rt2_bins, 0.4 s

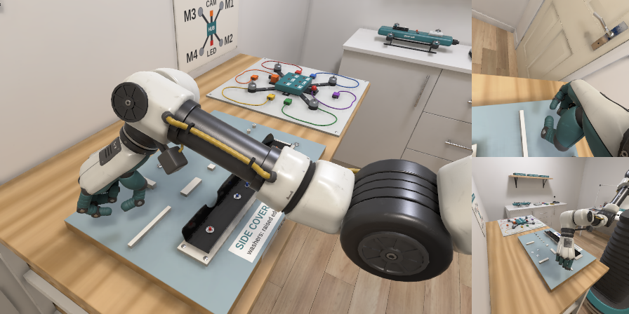R 630 -205 73, 5 -7 -100, 73 68 -1, 5, tips 17 33 106, 18 62 108, 7 43 74, -10 40 65, -22 39 59. Base. Camera 337 52 459, 26 -75 -61, -93 -36 4

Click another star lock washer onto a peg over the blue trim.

0 128 128 128 127 128 128 241 128 128 128 128 128 128 128 128 128 128 128 128 128 128 128 128 91 133
